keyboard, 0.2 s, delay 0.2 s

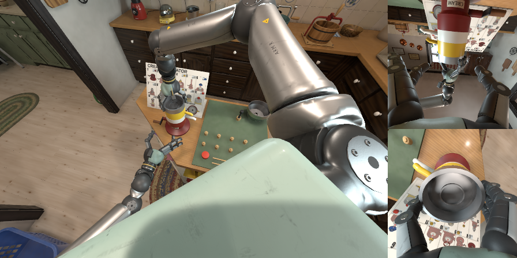R -110 520 497, 0 100 -1, -94 0 -34, 114, tips 0 -67 145, 23 60 147, 0 65 146, -23 61 147. L -157 572 322, 25 0 97, -97 1 25, 93, tips 0 56 145, 23 -99 132, 0 -54 146, -23 -99 133. Base. Head -29 57. Camera 741, 0 84 54, 100 0 0

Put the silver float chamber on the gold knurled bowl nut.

R> d1 r1 z11 thumb 0 -5 0 index 0 7 0 middle 0 5 0 ring 0 6 0 L> x1
